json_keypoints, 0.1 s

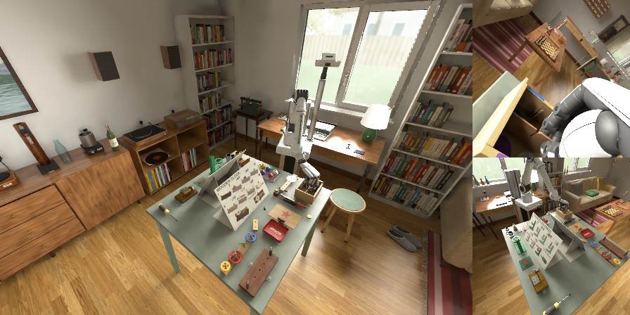R 552 240 59, 21 4 -98, 32 94 11, 0, tips 19 56 176, 34 74 178, 8 77 177, -15 61 80, -31 60 72. Base. Camera 1767 191 1064, -76 -34 -56, -40 92 -1
{"arm": {"points": [526.6, 234.9, 176.4, 548.8, 230.8, 58.1, 555.2, 249.6, 60.3], "thumb": [19.2, 56.4, 175.8], "index": [33.9, 74.1, 178.2], "middle": [8.3, 76.7, 176.9], "ring": [-14.7, 61.0, 79.6], "little": [-31.4, 59.7, 72.1]}, "base": [0.0, 0.0, 0.000]}

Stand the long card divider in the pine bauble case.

{"arm": {"points": [526.3, 234.8, 171.3, 548.6, 230.8, 53.1, 555.1, 249.6, 55.3], "thumb": [22.2, 70.6, 170.9], "index": [32.0, 66.8, 175.4], "middle": [7.8, 69.3, 173.0], "ring": [-14.4, 60.6, 79.8], "little": [-30.5, 59.1, 72.1]}, "base": [-0.1, 0.0, 0.000]}
